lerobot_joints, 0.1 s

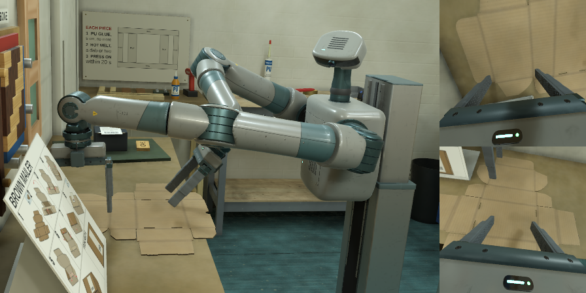R joints 116 -11 -106 101 73 -79 114, 579 189 51, 64 2 -77, 2 -100 0, 104. L joints 102 15 -108 28 109 -96 -77, 812 284 45, -5 0 -100, -100 -3 5, 124. Torso joints 558. Base. Camera 674 1583 551, -15 -96 -25, -99 14 6
{"right_j1.pos": 115.8, "right_j2.pos": -10.7, "right_j3.pos": -106.1, "right_j4.pos": 100.8, "right_j5.pos": 72.7, "right_j6.pos": -79.0, "right_j7.pos": 114.2, "right_grip.pos": 81, "left_j1.pos": 101.8, "left_j2.pos": 15.2, "left_j3.pos": -108.0, "left_j4.pos": 28.4, "left_j5.pos": 109.0, "left_j6.pos": -95.8, "left_j7.pos": -76.5, "left_grip.pos": 97, "t1.pos": 557.9, "forward.pos": 0.0, "left.pos": 0.0, "turn_left.pos": 0.0}

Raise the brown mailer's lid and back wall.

{"right_j1.pos": 115.4, "right_j2.pos": -10.7, "right_j3.pos": -106.4, "right_j4.pos": 100.9, "right_j5.pos": 72.4, "right_j6.pos": -78.8, "right_j7.pos": 114.2, "right_grip.pos": 81, "left_j1.pos": 101.8, "left_j2.pos": 15.2, "left_j3.pos": -108.0, "left_j4.pos": 28.3, "left_j5.pos": 109.0, "left_j6.pos": -95.8, "left_j7.pos": -76.6, "left_grip.pos": 97, "t1.pos": 557.9, "forward.pos": 0.0, "left.pos": 0.0, "turn_left.pos": 0.0}
